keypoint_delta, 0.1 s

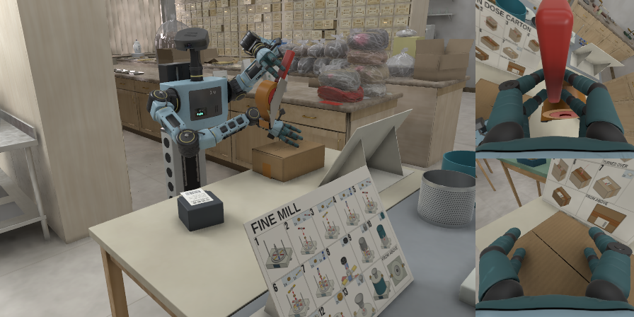R 248 463 1598, 89 45 -9, -9 -1 -100, 100, tips 19 -58 131, 19 58 131, -19 57 131, -19 -58 131. L 161 168 1474, 50 53 -68, -53 -44 -73, 15, tips 18 14 130, 19 -17 131, -19 -17 131, -19 15 130. Base. Camera 1396, -1 33 95, 100 3 0

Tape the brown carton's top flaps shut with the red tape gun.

R500505498499503506500503497t500500500i500501501m500500500r500498500 L451511454513493505506470481t500472484i500541471m500540471r500462473 B500500500
